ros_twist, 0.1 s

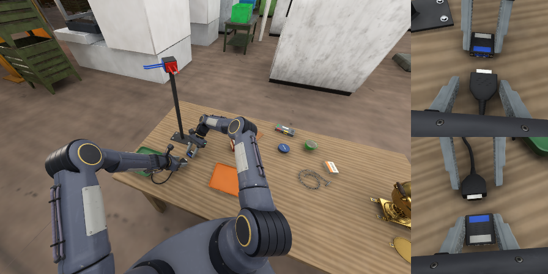R 578 -155 18, -28 60 -75, 91 42 0, 39. L 546 -87 18, 29 -63 -72, -91 -42 1, 58. Base. Camera 47 -32 764, 62 -26 -74, -39 -92 0

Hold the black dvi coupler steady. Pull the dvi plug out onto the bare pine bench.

right_twist: {linear: {x: 0.000, y: 0.000, z: 0.000}, angular: {x: 0.00, y: 0.00, z: 0.00}}
right_gripper: {position: 0.030}
left_twist: {linear: {x: -0.026, y: 0.043, z: 0.100}, angular: {x: 0.00, y: 0.00, z: 0.00}}
left_gripper: {position: 0.058}
cmd_vel: {linear: {x: 0.000, y: 0.000}, angular: {z: 0.00}}
